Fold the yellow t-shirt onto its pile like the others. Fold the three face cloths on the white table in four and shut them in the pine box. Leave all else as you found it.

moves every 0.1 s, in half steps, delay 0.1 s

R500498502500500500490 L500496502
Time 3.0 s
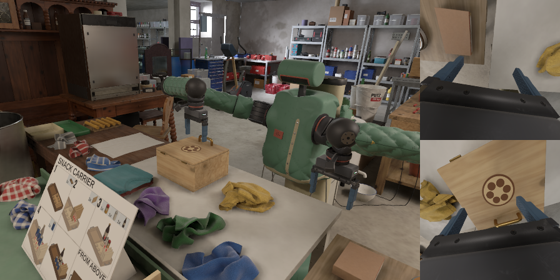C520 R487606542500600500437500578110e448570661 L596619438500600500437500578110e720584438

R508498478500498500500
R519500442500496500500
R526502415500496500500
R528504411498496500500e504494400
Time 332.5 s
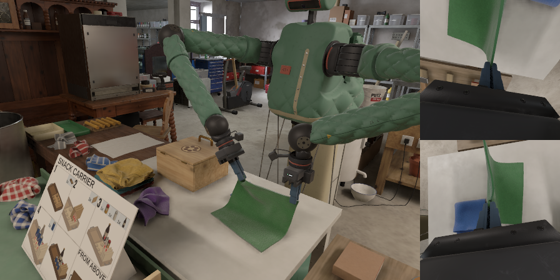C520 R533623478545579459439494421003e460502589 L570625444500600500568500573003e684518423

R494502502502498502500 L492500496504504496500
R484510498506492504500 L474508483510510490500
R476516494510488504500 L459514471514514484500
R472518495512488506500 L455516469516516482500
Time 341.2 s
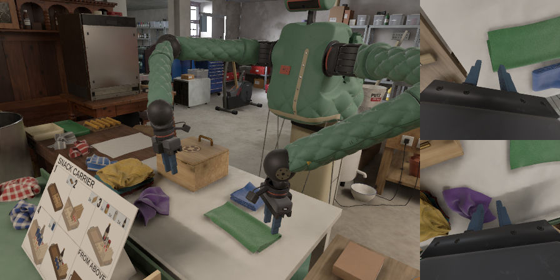C520 R468615475514599498571488431028e455512595 L549635425501599511473489596038e659517420

R476488512492468510500 L504500508498486504500
R480488510494468510500 L504502508500488502500
R480490510496468508500 L502502506500488502500
R480492510498466506500 L502502506500490502500
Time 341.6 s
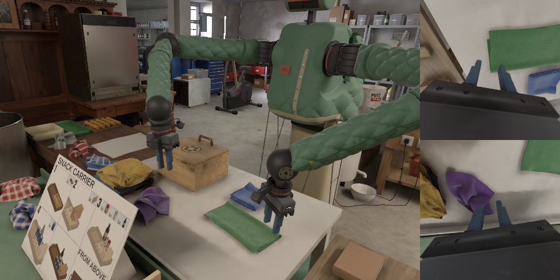C520 R463613477507600495587491452028e454510599 L549636427497599510464489593038e662517420

R482494512498466504500 L502504506502490502500
R482494512500466502500 L502504508502490502500
R482494512500466502500 L502502508502490502500
R482494512500464502500 L502502506502490502500
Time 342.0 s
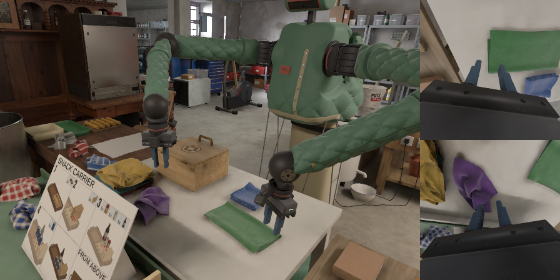C520 R459612479505600496597494476028e453511601 L550637427495599511456488589038e663518420

R482494514500464502500 L502504506502490502500
R484494512500466504500 L500504508502492502500e482508498
R484496512500466504500 L500502506502490502500
R484496512500466502500 L500502506502490502500
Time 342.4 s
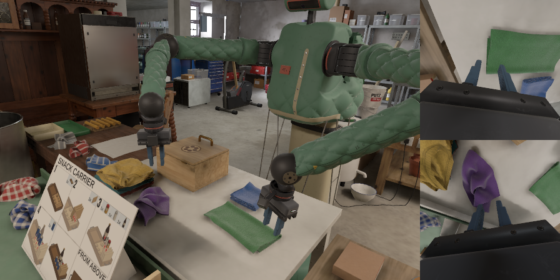C520 R455611481504600497600496503028e452512603 L550639428493599513450485585038e664519420

R482496512500466502500 L502504506502490502500
R480492512500464504500 L502502506502490502500
R482494512500466504500 L502504506502490502500
R482494512500466504500 L502504508502490502500
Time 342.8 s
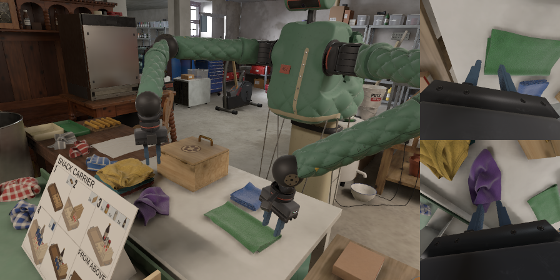C520 R451611483503600499596498529028e452512605 L550640429490599514444483581038e665520420

R484494510500466502500 L502502506502492502500
R484494510500464502500 L500502506502492502500
R484494512502468502500 L500502506502490502500
R488494508500482502500 L502500504500494500500
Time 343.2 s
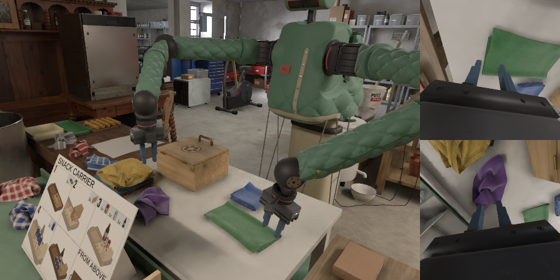C520 R447610485501600499584500554028e451513607 L550642430488598515439481577038e666521421

R496496504500494502500e508504480
Re508506478 L500496504e478504496
R502496502500500500500 Le478502498
hold
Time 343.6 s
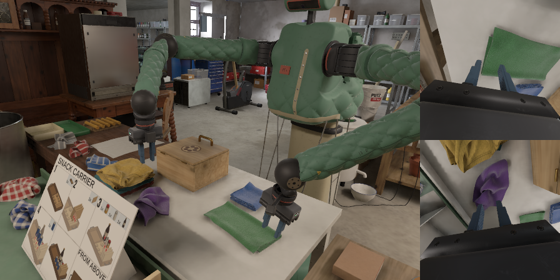C520 R445610486500600500580500561028e451512606 L550642430487598515437481575038e666522421

R504500502500500500497 L502498502500502500488
R526506491502500498500 L496494500498514500500
R550516481504498496500 L492492498498528498500
R562522475504498496500 L488490496498534498500e456498497
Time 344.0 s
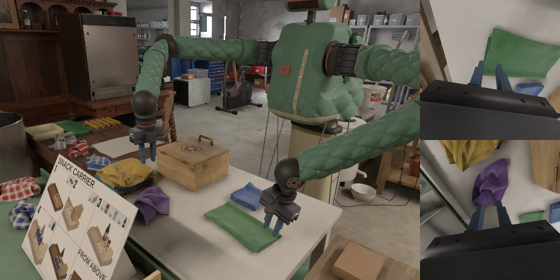C520 R448611485501600500580499561025e452512605 L550642430488598515440481578026e665521420

R561522473504498496500 L488490496496534498500e456498497
R563520473504498496500 L486488496496536498500
R560520477504500496500 L488488498498534498500
R562520475504500496500 L488488498496534498500
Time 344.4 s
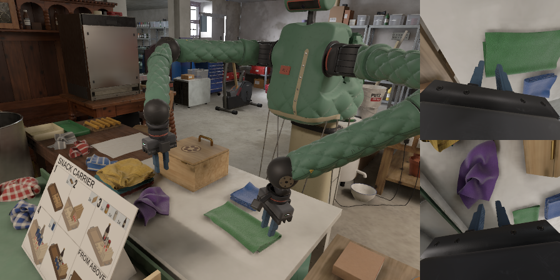C520 R461616478504600504578494562025e455516596 L547640428493599515462483591026e660520420

R560520475504498496500 L488488496496534498500
R562520475504498496500e531528437 L488488496496534498500e458504499
R560520475504498496500 L490490496498534498500e458500501
R558520477504498494500 L488492496498536498500
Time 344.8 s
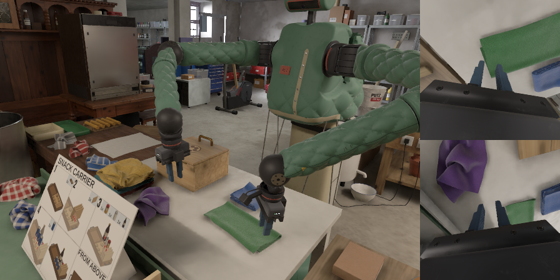C520 R474621472507599508578490562025e459519587 L544639427498599514487486598026e655520420

R552522481 L486494496498534500500
R540522485502500496500 L486498498500534500500
R532522489502500496500 L488502500504534498500
R526524491502500496500 L486504500504534498500e454516503
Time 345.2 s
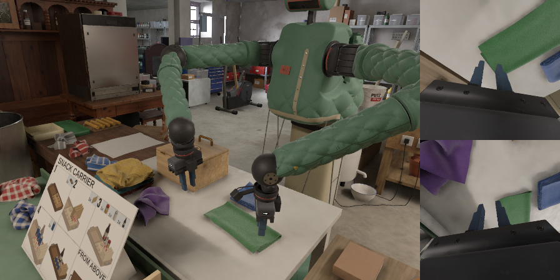C520 R485627467510599510577486562025e464524579 L541638425503599513513486598026e651520420

R526522491502500496500 L486504498504534498500e450512503
R526522491502500496500 L486504498504534498500
R528524491502500496500 L486504498504534498500
R526520491502500496500 L488502496504534498500
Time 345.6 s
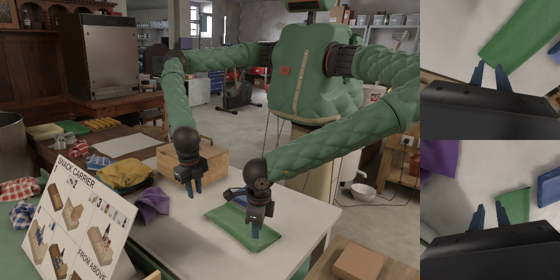C520 R491633464513598512576482562025e467529575 L538640425508598516538482591026e644521421

R526522493 L488504498504534498500
R526524491500500496500 L486504500504534498500
R528524491502500496500 L486504500504534498500e452518509
R528524491502500496500 L488506498504534498500e450516507
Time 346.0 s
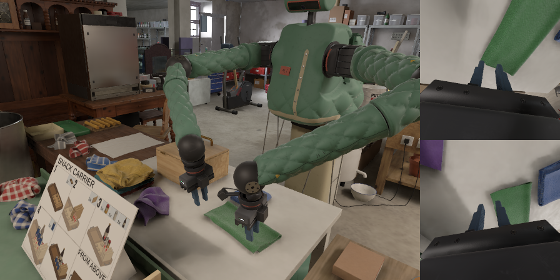C520 R497638462516598513576479562025e470534571 L535642424514598516560478577026e638524421

R524518492 L488504498504532500500
R518516500502500498500 L494504498502520500500
L496492500500506500500
hold
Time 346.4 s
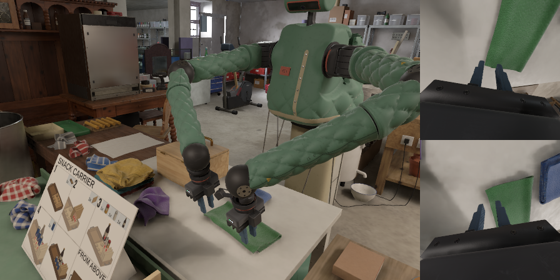C520 R501643460518597515575476561025e473538568 L532643423518597516575476562026e633525422

hold
hold
hold
R500512506 L504510504
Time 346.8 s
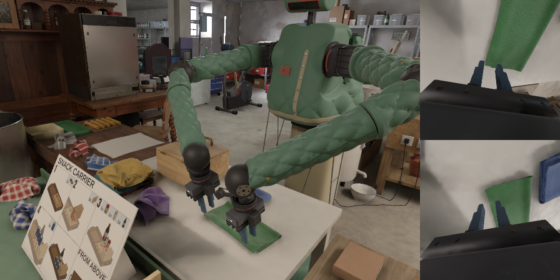C520 R502643460519597515575476561025e473538568 L532643423518597516575476561026e633525422

R502526510 L506524506
R504530512 L508532506
R502528512e516528490 L508530504
R502530514e516528490 L508528504
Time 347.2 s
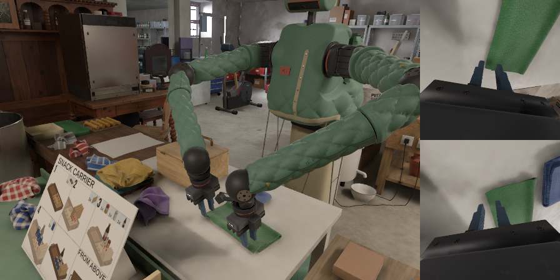C520 R502648461519597515575476561025e473541568 L533648423519597516575476561026e632528422

R504528514 L508526506
R502516510 L506518506
R500500504
hold
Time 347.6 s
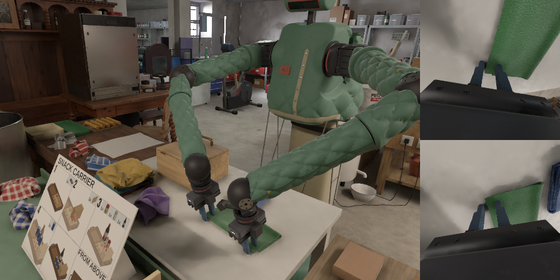C520 R502654463519597515575476561025e473544568 L535654424518597516575476561025e632530422

hold
R500500502500500500497 L502500502500500500497
hold
hold
L502500504500500498497
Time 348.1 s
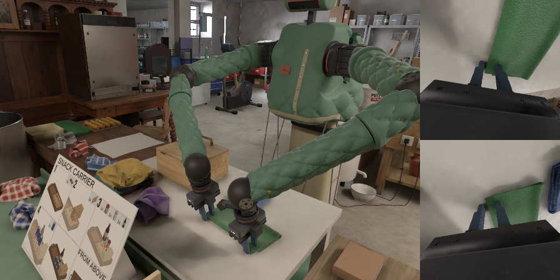C520 R502654463518597515575476561025e474544568 L535654424518597515575476561024e632530422

R500498504500500500497 L502500504500500500497
L502500504500500500497
R502498502500500500497 L502498504500500500497
hold
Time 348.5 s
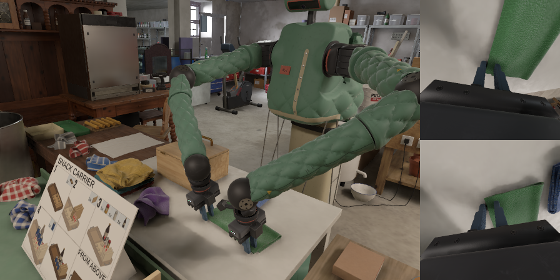C520 R502654463518597515575476561019e473544568 L535654424518597515575476562018e632530422

R502496504498500500497 L502498504500500500497
hold
R500496502500500500497 L502498502500500500497
R500498502
